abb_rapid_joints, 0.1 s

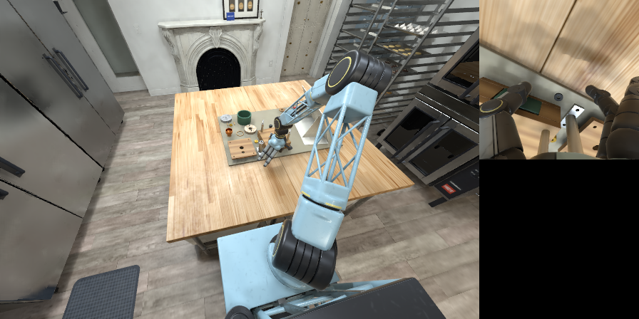R joints 38 48 24 105 -32 33 -110, 680 -215 953, 2 1 -100, -45 89 0, 104, tips 0 -65 176, 30 125 157, 0 62 178, -30 123 158. Torso joints 647. Base. Camera 15 186 1793, 62 -14 -77, -22 -98 0
MoveAbsJ [37.5,48.1,23.9,104.8,-32.0,33.2,-110.2], vmax, fine, tool0;
g_MoveTo 104.0;
Set_thumb [0.0,-65.1,176.1];
Set_index [30.3,124.8,156.9];
Set_middle [0.0,62.2,178.1];
Set_ring [-30.3,123.4,158.3];
Set_torso [646.8];
Set_base [0.0,0.0,0.0];

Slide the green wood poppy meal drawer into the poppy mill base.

MoveAbsJ [37.5,48.2,23.9,104.6,-32.0,33.1,-110.3], vmax, fine, tool0;
g_MoveTo 104.6;
Set_thumb [0.0,-64.9,176.1];
Set_index [30.3,124.7,157.0];
Set_middle [0.0,62.5,178.1];
Set_ring [-30.3,125.3,156.4];
Set_base [0.2,0.0,0.0];
